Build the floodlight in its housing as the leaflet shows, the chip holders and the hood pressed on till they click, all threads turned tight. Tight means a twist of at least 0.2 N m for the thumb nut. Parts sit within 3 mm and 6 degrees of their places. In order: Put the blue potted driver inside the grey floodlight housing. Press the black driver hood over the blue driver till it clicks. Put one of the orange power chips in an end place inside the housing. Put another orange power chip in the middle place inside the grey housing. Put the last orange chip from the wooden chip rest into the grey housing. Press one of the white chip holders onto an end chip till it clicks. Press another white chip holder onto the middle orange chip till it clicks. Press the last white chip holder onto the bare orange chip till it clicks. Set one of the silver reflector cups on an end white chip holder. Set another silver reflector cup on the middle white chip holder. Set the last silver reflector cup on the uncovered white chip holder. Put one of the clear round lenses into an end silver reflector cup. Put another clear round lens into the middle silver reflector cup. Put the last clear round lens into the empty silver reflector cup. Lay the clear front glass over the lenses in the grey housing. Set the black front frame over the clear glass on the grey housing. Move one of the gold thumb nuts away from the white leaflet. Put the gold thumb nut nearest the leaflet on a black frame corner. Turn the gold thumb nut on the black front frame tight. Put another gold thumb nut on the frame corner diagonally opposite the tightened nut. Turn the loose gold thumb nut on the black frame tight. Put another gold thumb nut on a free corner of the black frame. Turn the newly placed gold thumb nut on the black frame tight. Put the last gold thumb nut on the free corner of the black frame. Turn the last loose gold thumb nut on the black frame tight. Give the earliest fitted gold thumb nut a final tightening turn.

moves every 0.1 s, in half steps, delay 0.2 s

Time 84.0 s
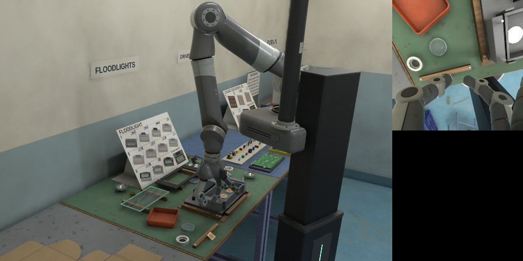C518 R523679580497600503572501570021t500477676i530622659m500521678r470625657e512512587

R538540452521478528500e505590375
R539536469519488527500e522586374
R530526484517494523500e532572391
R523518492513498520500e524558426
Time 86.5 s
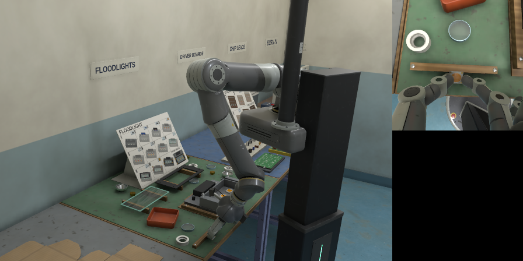C518 R528702567460589523551500586012t500481676i530625657m500517678r470622660e513552545

Rt500505500m500494500
Rt500502499i500499501m500496498
R500502500t500505498i500495504m500491496r500501499
Rt500508496i500493506m500487493r500497503
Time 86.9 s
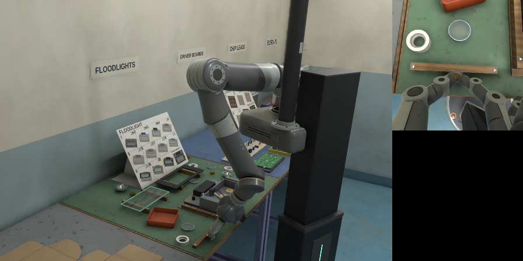C518 R528702567460589523551500586002t500485676i530625657m500511679r470621661e513552545

Rt500509496i500493506m500486494r500493505
Ri500492506r500492506
Ri500492506r500492505
Ri500492506m500489495r500492505
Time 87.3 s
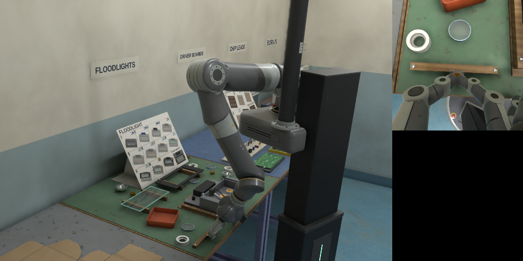C518 R528702567460589523551500586000t500488675i530619662m500506676r470617664e513552545

Ri500492505r500492505
Ri500493504r500493504
Rt500505498i500499500m500494497r500499500
R500500500t500498500i500511493m500503500r500509494
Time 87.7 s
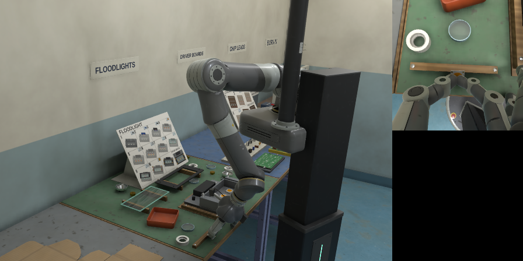C518 R528702567460589523551500586000t500488675i530610668m500506676r470608670e513552545

Rt500493501i500518488m500511502r500511493
Rt500492501i500515488m500511502r500515489
Rm500510502r500512490
Rm500509501r500508493
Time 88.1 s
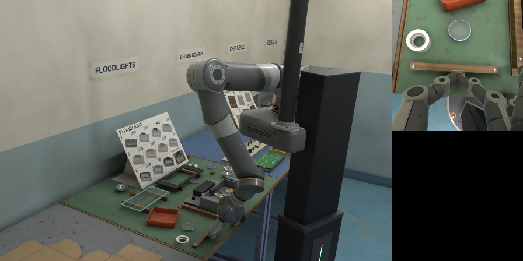C518 R528702567460589523551500586000t500486675i530617664m500509676r470613666e513552545

Ri500505496m500508501
Ri500505496m500507502
R502502504m500506502
R502502505496498502500i500503497m500501501
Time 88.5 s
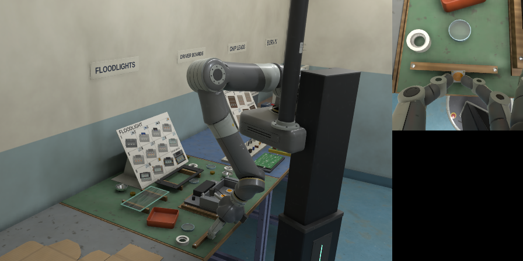C518 R528702567460589523551500586014t500480676i530620661m500517677r470624657e513552545

R502502504m500498500
R499502503m500497499
R498502501
hold
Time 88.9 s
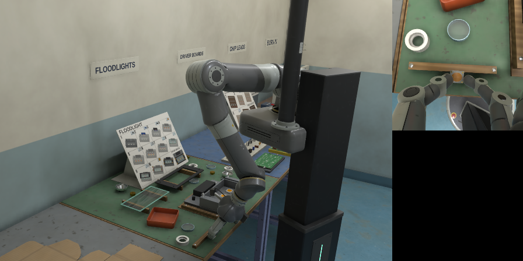C518 R528703568459589522550502587018t500480676i530624657m500521679r470624657e512553546

Rm500499500
Rm500499500
Rt500503500m500497500
Rt500505500m500499500
hold
Rt500506500
Rt500506500
Rt500506500
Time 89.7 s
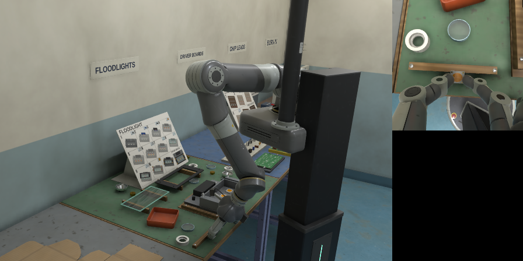C518 R528703568459589521550502587013t500483676i530625657m500519678r470624657e512553546

Rt500507499
R499502503t500503499m500497499
Rt500505497i500497503m500491497r500497502
Rt500506497i500493506m500488496r500493506
Rm500489496r500492506
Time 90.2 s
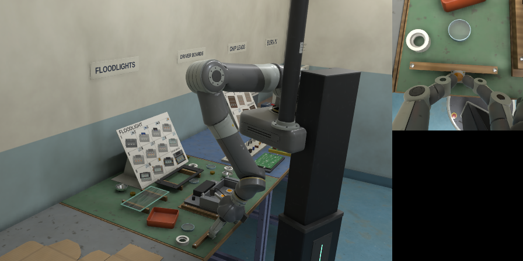C518 R528702567459589521550502587007t500488676i530625657m500519678r470624657e512553546

Rt500507497i500492506m500489496r500492506
Rt500507497i500492506m500489496r500492506
Rt500506498i500492506m500490497r500492505
Rt500505498i500492505m500490496r500492505
